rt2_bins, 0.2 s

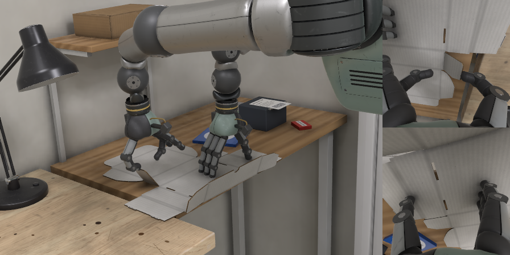R 564 -139 18, 2 0 -100, 19 98 0, 126, tips 0 -76 145, 23 74 147, 0 74 147, -23 74 146. L 658 68 61, -1 -10 -99, 4 99 -10, 50, tips 0 36 127, 23 -102 129, 0 -32 130, -23 -102 129. Base. Camera -353 1012 616, 64 -70 -32, -75 -66 -6

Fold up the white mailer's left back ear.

0 128 128 128 128 128 128 19 128 128 128 128 128 128 128 128 128 128 128 128 127 111 132 128 128 128 168 128 128 128 128 128 128 128 128 128 128 128 128 128 128 128
